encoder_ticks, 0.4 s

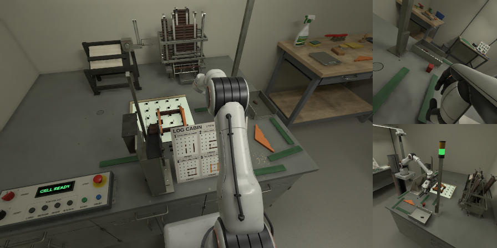R joints 8 51 73 -63 68 94, 745 -222 893, 6 1 -100, -7 -100 -1, 14, tips 25 41 154, 25 92 156, 9 62 105, -14 57 94, -30 55 85. Torso joints 575. Base. Head -12 47. Camera 21 139 1642, 67 -14 -73, -21 -98 0
2136,2632,2882,1336,2819,3116,14,25,41,154,25,92,156,9,62,105,-14,57,94,-30,55,85,575,0,0,2048,1913,2583

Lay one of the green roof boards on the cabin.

2261,2641,2898,1339,2729,3051,14,25,42,154,25,91,156,9,62,105,-14,57,93,-30,55,84,575,0,0,2048,1914,2582
